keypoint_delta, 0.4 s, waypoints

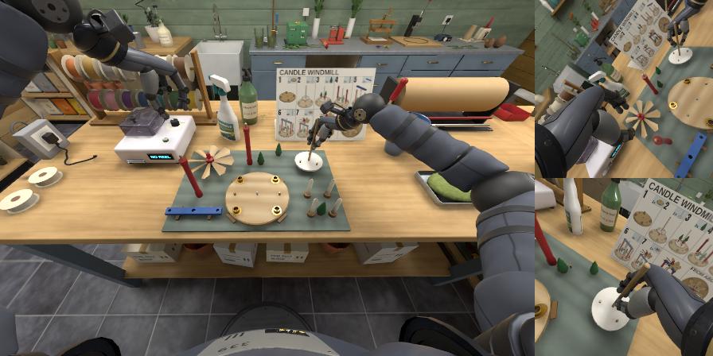R 167 407 522, -29 96 -6, -18 0 98, 10, tips 15 34 124, 23 59 125, 6 58 125, -10 40 66, -22 40 59. L -226 213 410, 0 100 0, -46 0 -89, 38, tips 15 -20 125, 24 -73 125, 6 -73 125, -10 -40 66, -21 -39 60. Base. Head -3 49. Camera 523, 0 75 66, 100 0 0

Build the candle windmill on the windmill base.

R500506500498500509502500490t500505500i500494500m500494500r500500500l500499499 L500500500498500495502500503t500500500i500501500m500500500r500500500l500500500 B500500500 E499500
